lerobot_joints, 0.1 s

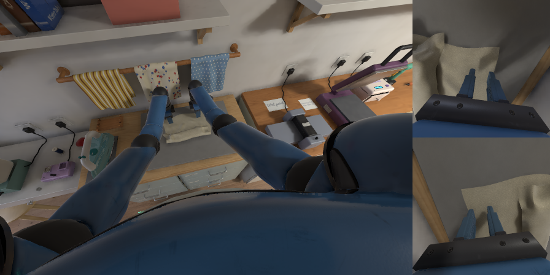R joints -12 48 38 0 -86 -82, 677 -92 890, 0 0 -100, -100 -7 0, 28. L joints -12 45 44 0 -89 -74, 669 93 890, 0 1 -100, 100 8 0, 28. Torso joints 721. Base. Camera 94 -15 1629, 47 -11 -88, -23 -97 0
{"right_j1.pos": -11.7, "right_j2.pos": 48.3, "right_j3.pos": 38.0, "right_j4.pos": 0.0, "right_j5.pos": -86.4, "right_j6.pos": -82.3, "right_grip.pos": 30, "left_j1.pos": -11.9, "left_j2.pos": 45.4, "left_j3.pos": 43.6, "left_j4.pos": -0.4, "left_j5.pos": -88.8, "left_j6.pos": -73.6, "left_grip.pos": 30, "t1.pos": 721.1, "forward.pos": 0.0, "left.pos": 0.0, "turn_left.pos": 0.0}

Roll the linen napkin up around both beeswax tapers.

{"right_j1.pos": -11.7, "right_j2.pos": 51.6, "right_j3.pos": 30.2, "right_j4.pos": 0.0, "right_j5.pos": -81.6, "right_j6.pos": -82.4, "right_grip.pos": 30, "left_j1.pos": -12.0, "left_j2.pos": 48.5, "left_j3.pos": 36.2, "left_j4.pos": -0.4, "left_j5.pos": -84.3, "left_j6.pos": -73.5, "left_grip.pos": 30, "t1.pos": 721.1, "forward.pos": -0.2, "left.pos": 0.0, "turn_left.pos": 0.0}
